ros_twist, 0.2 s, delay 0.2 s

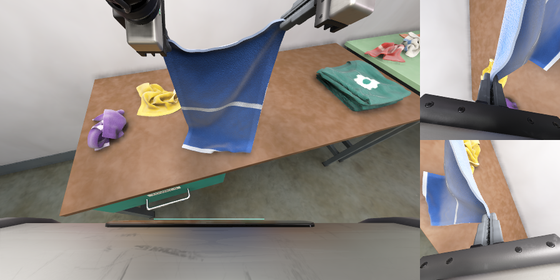R 463 -158 1228, 63 33 -71, 75 0 67, 3. L 463 101 1186, 67 0 -75, -75 0 -67, 3. Base. Head 0 58. Camera 109 0 1339, 53 0 -85, 0 -100 0

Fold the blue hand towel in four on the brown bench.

right_twist: {linear: {x: -0.106, y: 0.001, z: 0.113}, angular: {x: 0.11, y: -0.07, z: 0.12}}
right_gripper: {position: 0.001}
left_twist: {linear: {x: -0.106, y: -0.001, z: 0.084}, angular: {x: -0.03, y: -0.06, z: -0.01}}
left_gripper: {position: 0.000}
cmd_vel: {linear: {x: 0.000, y: 0.000}, angular: {z: 0.00}}
head: {pan: 0.00, tilt: 0.00}
